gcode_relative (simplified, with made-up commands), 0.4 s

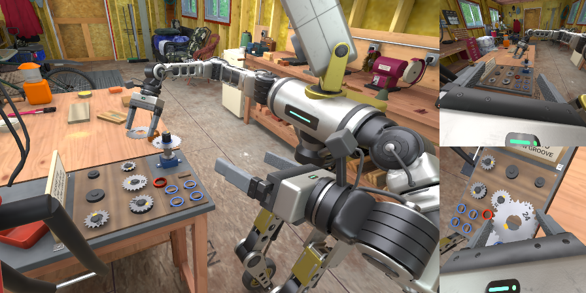R 465 -380 158, 45 30 -84, 57 -82 1, 93. L 374 155 324, 23 -97 -7, -94 -20 -27, 110. Base. Camera 573 421 549, -41 -76 -51, -89 46 2

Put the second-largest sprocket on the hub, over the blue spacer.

T1 G91 G1 X-70.6 Y8.3 Z0.6 A0.3 B0.0 C30.1 S83.1
